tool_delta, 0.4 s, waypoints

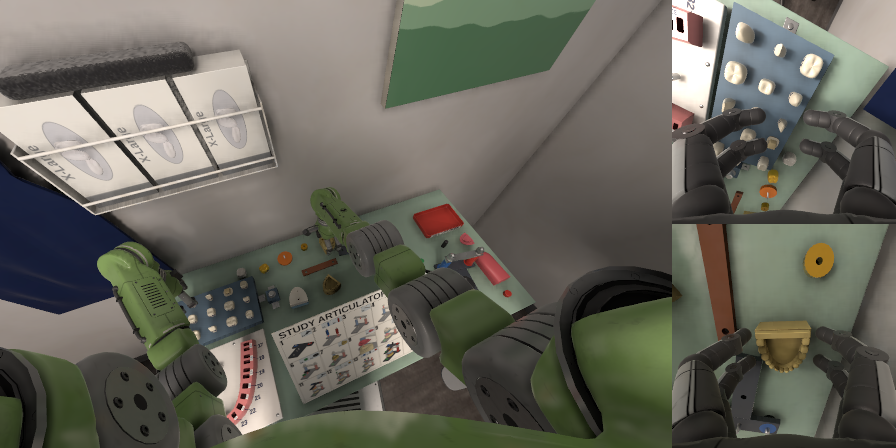R -32 844 488, 0 100 -1, -47 1 88, 71, tips 19 -44 146, 18 44 146, -18 44 146, -18 -43 146. L -464 751 234, 0 100 0, -69 0 72, 37, tips 18 26 130, 18 -26 131, -18 -26 130, -18 26 130. Base. Head -7 56. Camera 1676, 0 83 56, 100 0 0

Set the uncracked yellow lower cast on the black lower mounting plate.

R500500507500500500501t500501500i500501500m500500500r500499500 L500500500500500500499t500499499i500501499m500501500r500500500 B500500500
